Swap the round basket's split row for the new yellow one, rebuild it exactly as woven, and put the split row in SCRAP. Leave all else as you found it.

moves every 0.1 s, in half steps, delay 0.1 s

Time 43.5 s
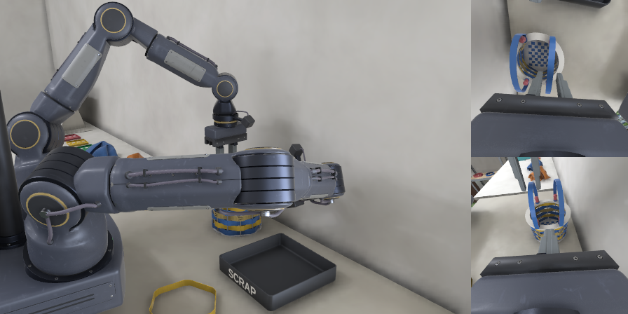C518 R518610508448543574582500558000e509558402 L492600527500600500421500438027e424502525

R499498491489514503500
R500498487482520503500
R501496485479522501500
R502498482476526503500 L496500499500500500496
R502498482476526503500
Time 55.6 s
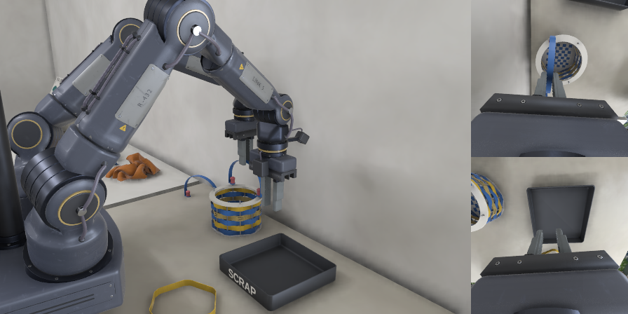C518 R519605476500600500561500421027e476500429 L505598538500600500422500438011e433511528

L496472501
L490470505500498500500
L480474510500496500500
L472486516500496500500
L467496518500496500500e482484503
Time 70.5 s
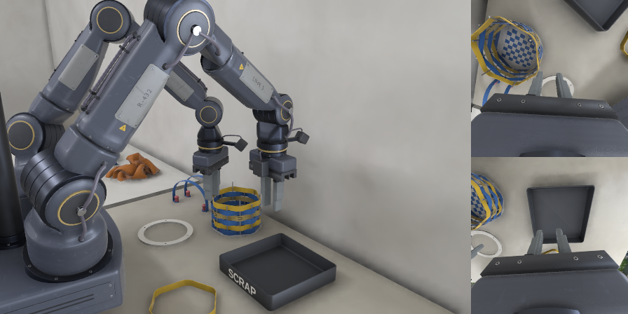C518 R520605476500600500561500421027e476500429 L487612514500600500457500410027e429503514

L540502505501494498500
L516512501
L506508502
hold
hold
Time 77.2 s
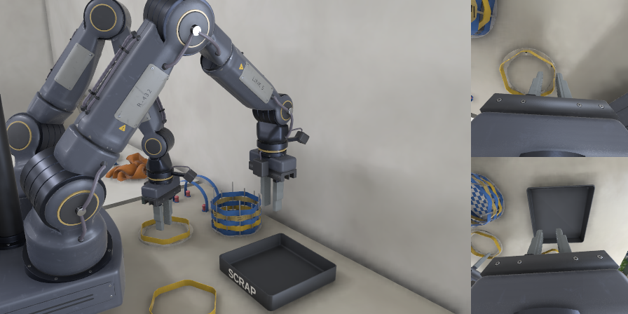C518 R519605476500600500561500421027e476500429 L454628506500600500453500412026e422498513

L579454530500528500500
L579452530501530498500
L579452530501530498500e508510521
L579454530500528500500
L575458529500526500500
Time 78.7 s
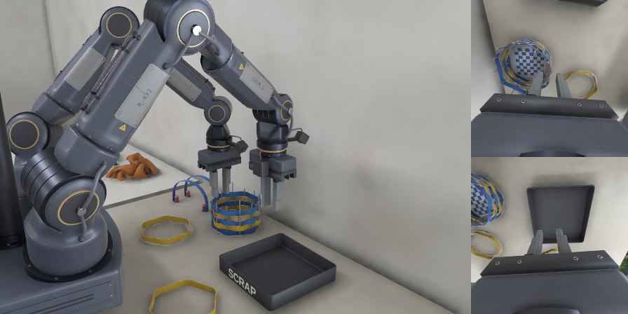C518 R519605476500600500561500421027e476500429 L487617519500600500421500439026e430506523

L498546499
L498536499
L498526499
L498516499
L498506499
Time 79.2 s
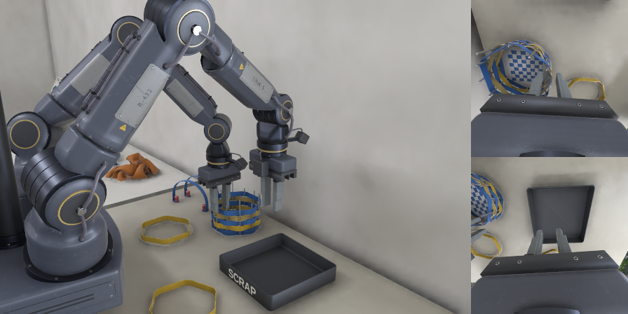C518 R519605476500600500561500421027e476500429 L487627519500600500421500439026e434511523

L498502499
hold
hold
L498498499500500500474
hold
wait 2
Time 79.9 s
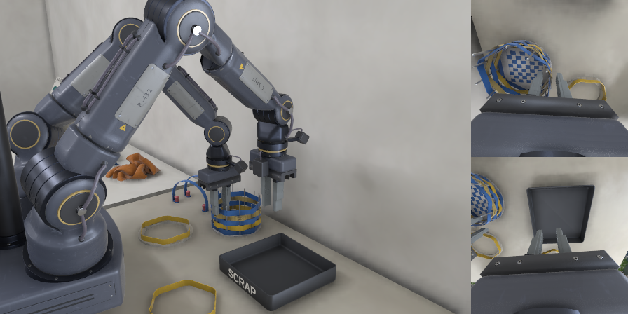C518 R519605476500600500561500421027e476500429 L487628519500600500421500439026e435511523

hold
hold
L498498499
L498490499
L498482499
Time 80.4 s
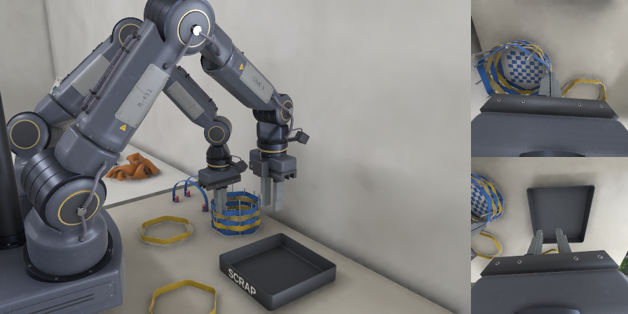C518 R519605476500600500561500421027e476500429 L488628519500600500421500439001e435511523

L498472499
L498460499
L498446499
R497500503 L494438500
R495500515 L470446494
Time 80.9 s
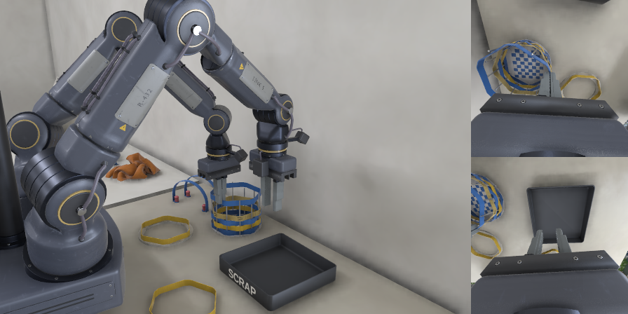C518 R519605476500600500561500421027e476500429 L487617519501600500421501439000e428505523

R491502533 L444462486
R487504559 L420484480
R485506579500502500500 L406498478
R483508591 L400504478
R481508595 L401508476
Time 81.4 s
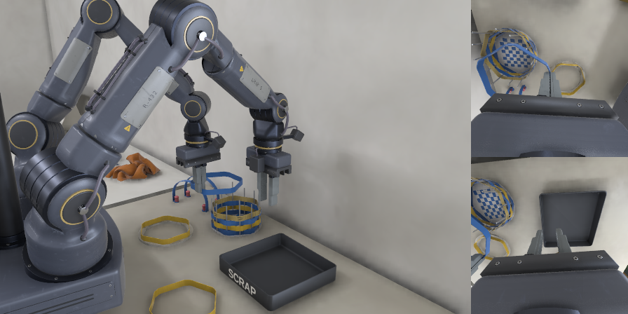C518 R517607491500600500560500420027e477505441 L469611515501600500421501439000e413494522

R481508595 L406522478
R483508597500500500500 L413538478
R485510592 L422556481e516502478
R486512582 L428568483
R489518551 L440572484
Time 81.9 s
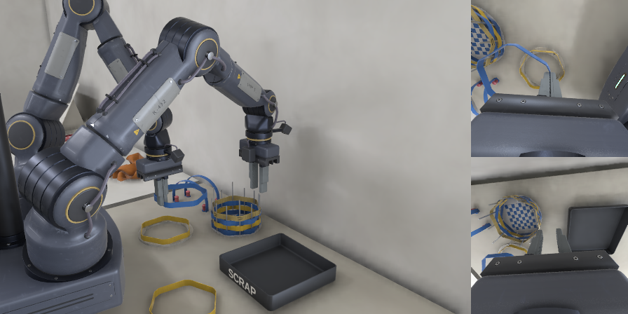C518 R513609517500600499560500420027e477516459 L445621509501600500421501439000e413493517

R494522523 L454570487
R498514506 L473556491
L491540497
L498524499
L500514500
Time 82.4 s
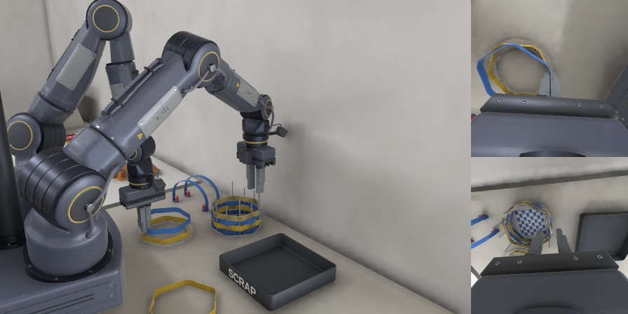C518 R512613522500600500560500420027e477518462 L437637507500600500421500439000e427501510

L501506498
hold
R498500499
L498498499
R498502499
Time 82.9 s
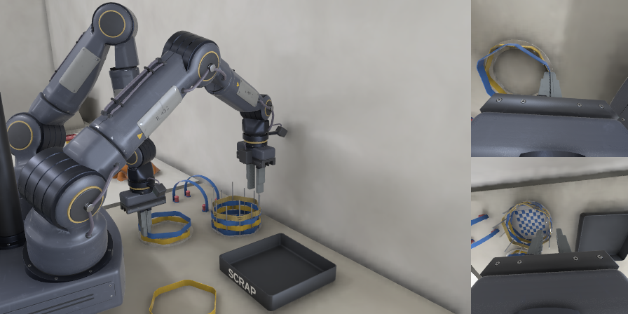C518 R512613522500600500560500420027e477518462 L437638507500600500421500439000e428502510

R498514499
R499532497
R499548497
R498556499
R498552499
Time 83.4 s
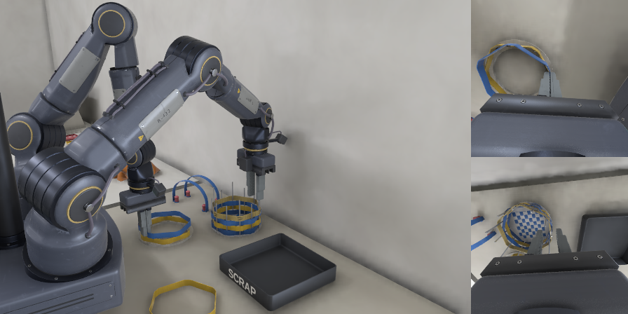C518 R512621522500600500560500420027e479523464 L437638507500600500421500439000e428502510

R498546499
R499534497
R499522497
R499510497
R498502499
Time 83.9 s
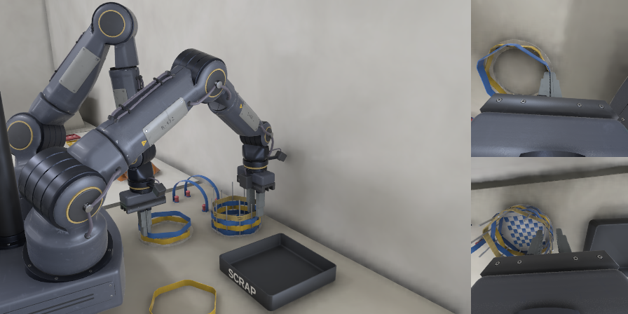C518 R512632522500600500560500420027e480527466 L437638507500600500421500439000e428502510

hold
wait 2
R498498499500500500473 L498498499500500500526
hold
hold
R499498497
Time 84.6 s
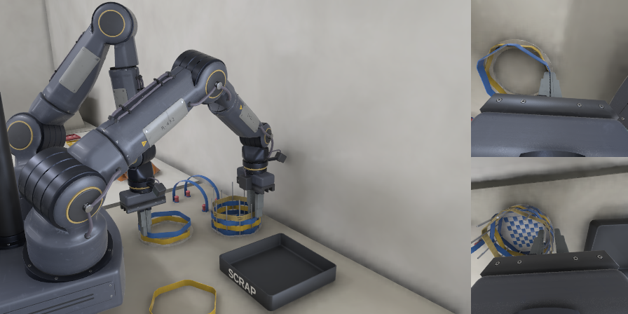C518 R512632522500600500560500420006e480528467 L437638507500600500421500439001e428502510

hold
hold
hold
R498492499
R498486499
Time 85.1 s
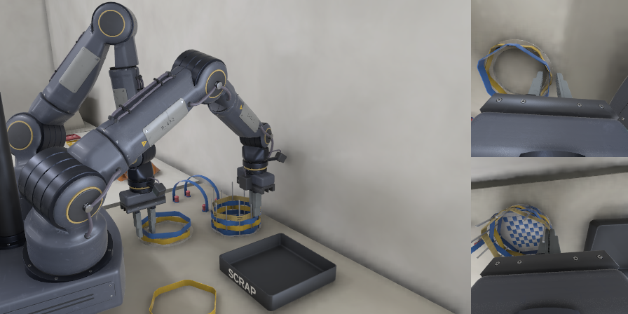C518 R512631522500600500560500420000e480527466 L437638507500600500421500439026e428502510

R498476499
R498466499
R499456497
R499446497
R498444499
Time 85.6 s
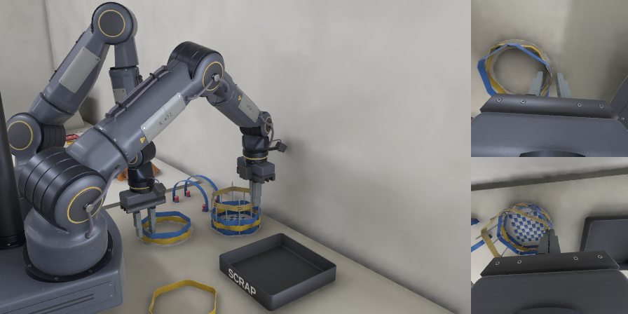C518 R512621522500600500560500420000e478522464 L437638507500600500421500439026e428502510

R499442496500498500500 L500498500
R509448478500490500500 L500484500
R521456454500482500500 L502468494
R534466429500474500500e524474439 L514462475500496500500
R541478413500466500500 L533466456500492500500
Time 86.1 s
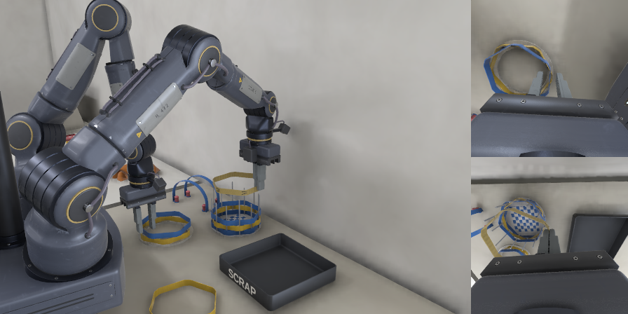C518 R516609513500600500570500428000e480514454 L438633505501600500422500438026e422498511

R546484406500462500500 L550482438500488500500
R546486406500462500500 L557496428500484500500
R546484406500464500500 L561504423499484502500
R546484406500464500500 L561504423500484500500
R543484409500462500500 L559504424500484500500
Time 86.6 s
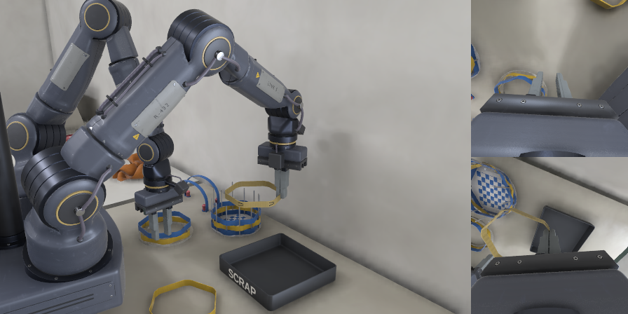C518 R529605487500600500590500457000e485509434 L454631486500600500431500428026e427500499

R545484407500462500500 L561504423500482500500
R545484409498464499500 L560504425500484500500
R545484409498464499500 L560504427498484499500
R543482407500462500500 L560504425499484497500
R543484409500464500500 L557504428501484498500
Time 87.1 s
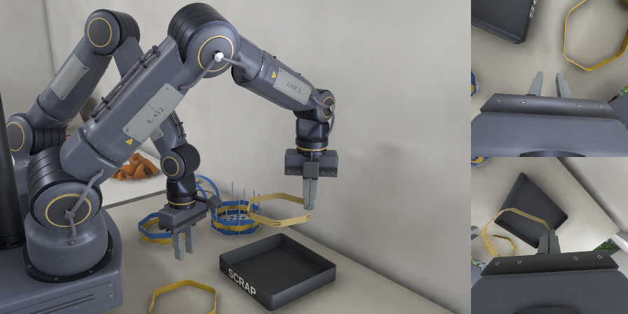C518 R542601462500600500600500492000e486508417 L471633465499600500443500418026e433508485

R541484413498466499500 L554504431500484500500
R539484420500466500500 L550508438498486499500
R528488442500474500500 L531516462498492499500
R517492461498484499500 L514522483
R508494484498492499500 L504514495
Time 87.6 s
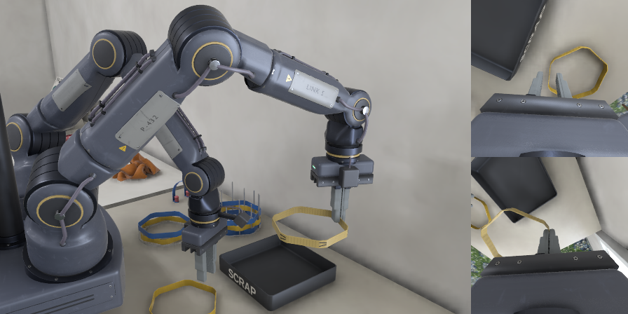C518 R551598443500600500598500518000e487509408 L482636452499600500452500412026e438517476

hold
hold
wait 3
R495498503
hold
hold
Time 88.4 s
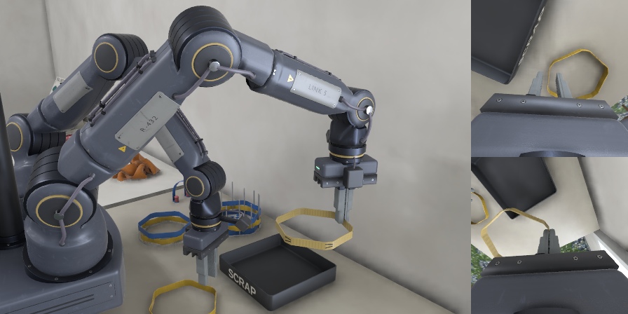C518 R552598442500600500598500519000e488509408 L483637452499600500452500412026e439518476

hold
L495510503501498498500
L495520503
L496522501501498498500
L497520501
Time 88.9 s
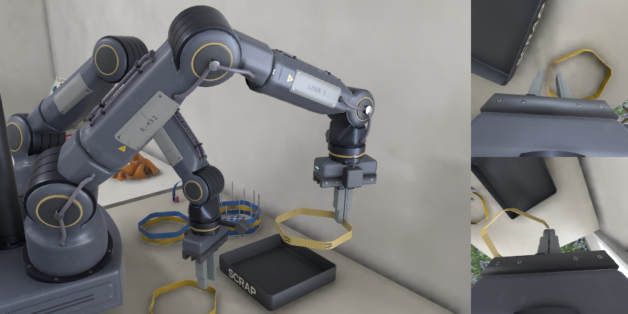C518 R552597442500600500598500519000e488509408 L482641452500600500453500412026e439520474

L497518501
L499512502
L497506501
hold
hold
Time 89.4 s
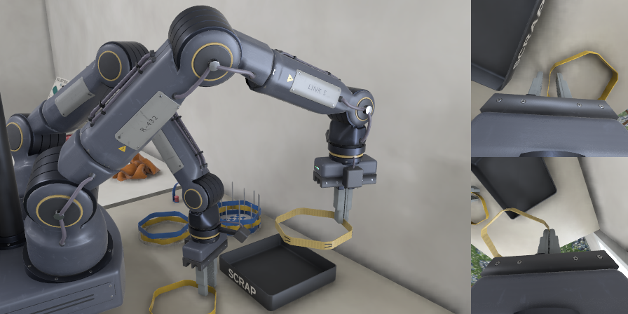C518 R552597442500600500598500519000e487509408 L482644452500600500453501412026e441522474

hold
L498498499500500500474
hold
hold
hold
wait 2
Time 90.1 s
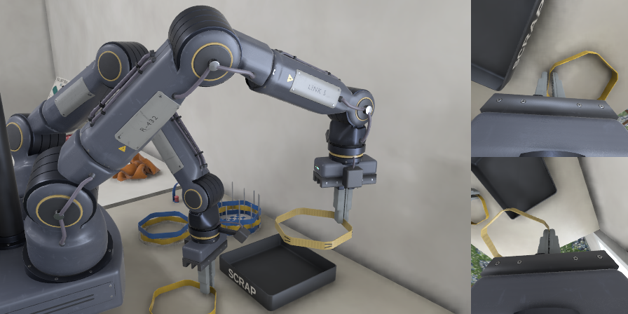C518 R552597442500600500598500519000e487509408 L482644452500600500453501412001e441522474

hold
hold
L497494501
L497488501
L499478504
L499468510500496500500e488480504
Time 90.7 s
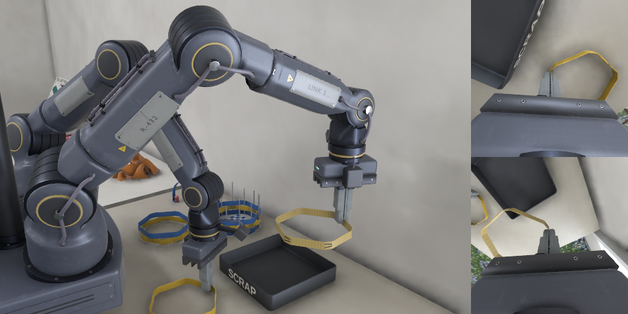C518 R552597442500600500598500519000e487509408 L482641452500600500453500412001e440520474

L501460530500490500500
L503454556500482500500
L504452577500474500500
L505452588500468500500
L506456590500468500500
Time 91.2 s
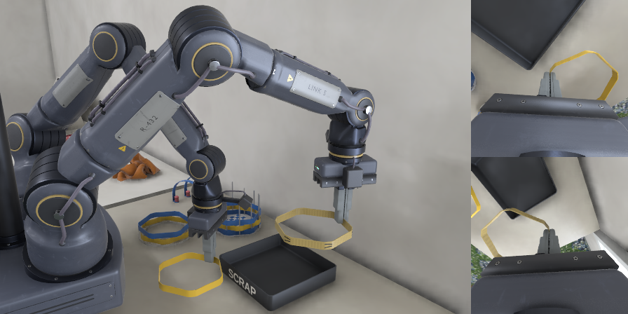C518 R552597442500600500598500519000e488509408 L484629468500600500471500404001e435510484

L507460595500466500500
L505464594500466500500
L506462597500466500500
L505462594500468500500
L506462597500468500500
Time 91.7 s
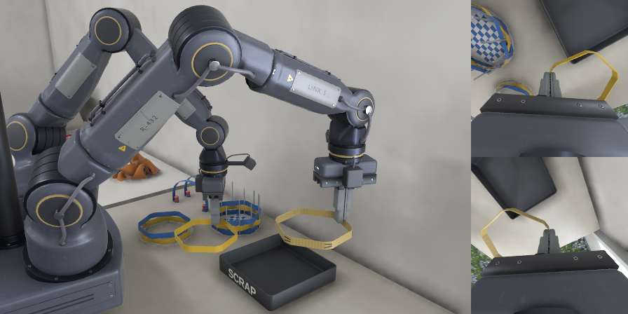C518 R552597442500600500598500519000e488509408 L486619494500600500503500400001e431504498

L507464595500466500500
L505468592502466501500
L506476597502466501500
L507488601500466500500
L507498601500466500500
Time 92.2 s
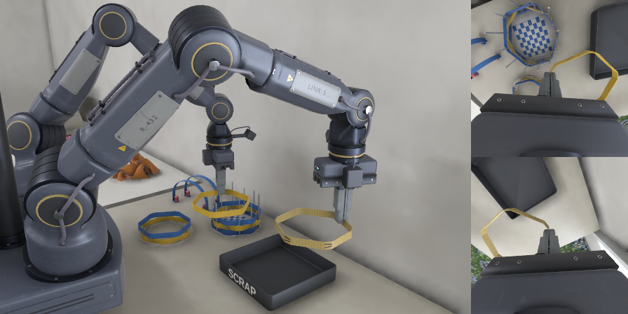C518 R552597442500600500598500519000e488509408 L489612521500600500535500406001e429503509

L507500601500464500500
L506500597500466500500e515522532
L505498592501468498500
L505504575501474498500
L500516544500484500500
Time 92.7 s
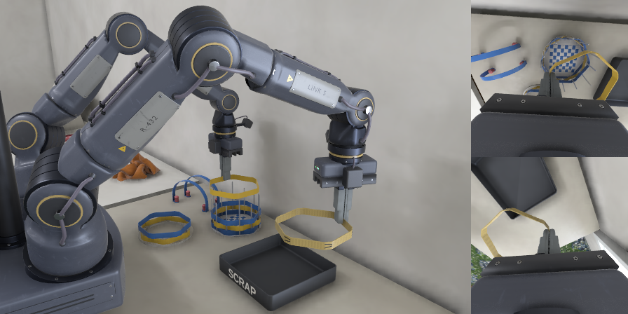C518 R552597442500600500598500519000e487509408 L491612546500600500562500421001e433508519

L499518516
hold
L498500499
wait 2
L496500499
L496500501501500498500
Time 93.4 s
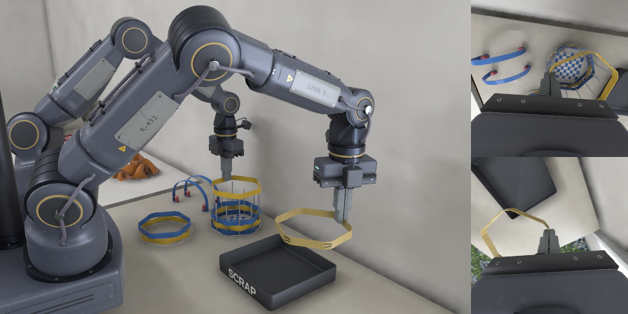C518 R552597442500600500598500519000e487509408 L491615548500600500564500423001e434510520

L496502501
L496504501
L498506499
L498508499
L498510499
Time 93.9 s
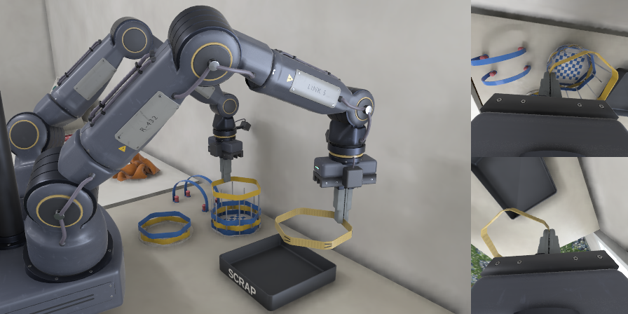C518 R552597442500600500598500519000e487509408 L491616548500600500564500423001e434510520

L496516501
L497524501
L497532501
L497540501
L498542499
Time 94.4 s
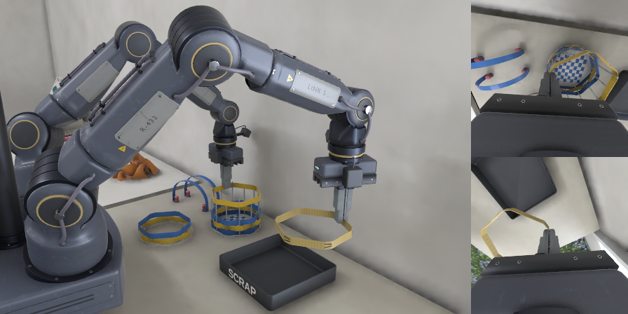C518 R552597442500600500598500519000e487509408 L491623548500600500563500423001e438514522

L498534499
L498524499
L497516501
L497510501
L498504499
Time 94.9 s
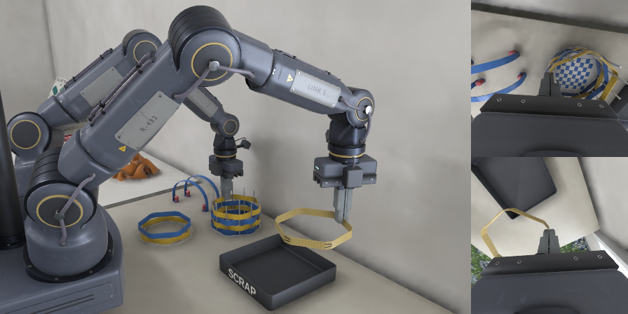C518 R552597442500600500598500519000e487509408 L491631548500600500564500423001e440518523

L498500499
hold
hold
L497500501500500500526
hold
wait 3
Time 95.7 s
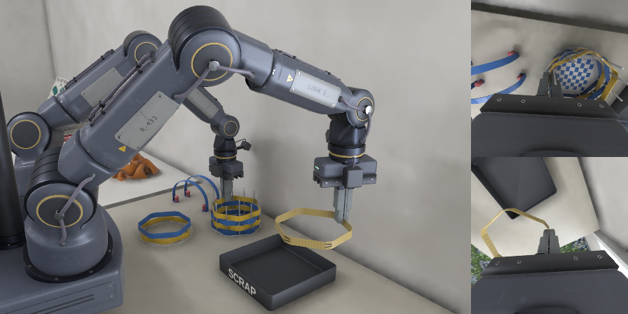C518 R552597442500600500598500519000e487509408 L491632548500600500564500423019e440518523

hold
L498486499
L498468499
L498444499
L496418499
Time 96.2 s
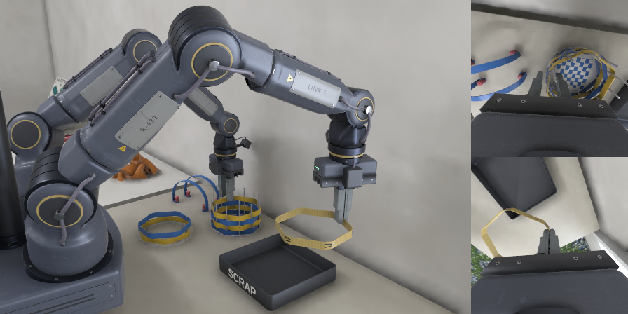C518 R552597442500600500598500519000e487509408 L491627548500600500563500423026e438514522

L483420482500506500500
L457446452500518500500
L437478429500526500500
L430498418500530500500
L432516419499530502500e473472466
